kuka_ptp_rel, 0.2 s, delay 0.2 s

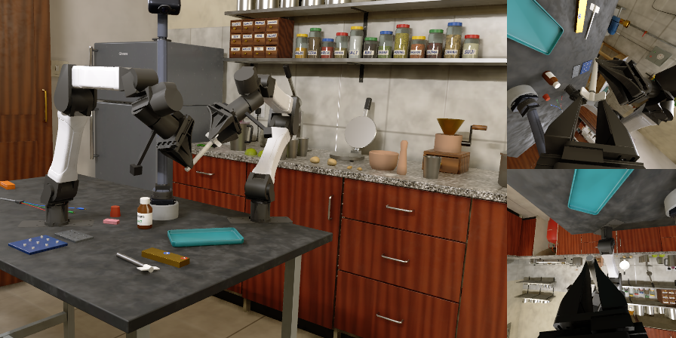R joints 43 17 74 70 39 -77, 285 51 211, -37 71 -60, -81 -56 -16, 11. L joints 36 -46 118 57 61 -93, 227 125 267, 27 -79 -55, 47 -39 79, 27. Camera 1540 -62 412, -96 22 -16, 21 98 4

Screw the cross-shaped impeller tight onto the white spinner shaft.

R: GRIP(5.7)
L: PTP_REL {A1 0.07, A2 0.00, A3 0.00, A4 0.00, A5 0.00, A6 -0.23}
L: GRIP(69.5)
